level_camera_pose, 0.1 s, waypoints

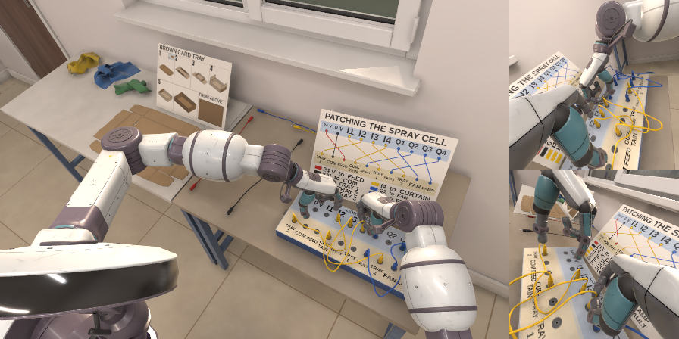R 209 1000 534, -20 98 -3, -21 -1 98, 0, tips 24 44 134, 28 65 136, 9 55 79. L 78 938 558, 3 99 -13, -98 0 -21, 49, tips 21 -10 153, 21 -105 155, 9 -55 93. Base. Camera 1084, -11 78 62, 99 14 0
R552750384480598497479499598000t500500500i500500500m500500500 L519735390503599487402500479049t500500500i500500500m500500500 B500500500

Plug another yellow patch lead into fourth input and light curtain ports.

R552752383480598498479498598000t501505498i501495497 L519735390503599488402501479049 B499500500
